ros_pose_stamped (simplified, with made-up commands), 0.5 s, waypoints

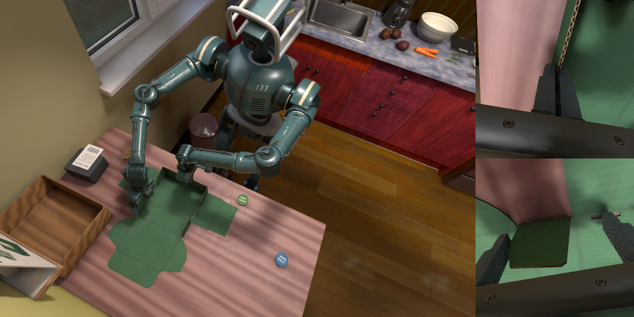R 627 -159 33, 18 2 -98, -97 -13 -18, 103. L 446 -52 66, -1 -1 -100, 99 14 -1, 2. Base. Camera 798 298 1047, -49 -20 -85, -52 85 9
right_pose: {position: {x: 0.6272, y: -0.1594, z: 0.0333}, orientation: {x: -0.750, y: 0.655, z: -0.062, w: 0.065}}
right_gripper: {position: 0.1025}
left_pose: {position: {x: 0.4463, y: -0.0518, z: 0.0656}, orientation: {x: -0.657, y: -0.754, z: 0.006, w: 0.001}}
left_gripper: {position: 0.0025}
base: {forward: 0.0000, left: 0.0000, turn_left: 0.000}

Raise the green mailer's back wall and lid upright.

right_pose: {position: {x: 0.5941, y: -0.1655, z: 0.0565}, orientation: {x: -0.752, y: 0.658, z: -0.008, w: 0.033}}
left_pose: {position: {x: 0.4483, y: -0.0491, z: 0.0566}, orientation: {x: -0.653, y: -0.757, z: 0.002, w: 0.002}}
left_gripper: {position: 0.0000}
base: {forward: 0.0000, left: 0.0001, turn_left: 0.000}
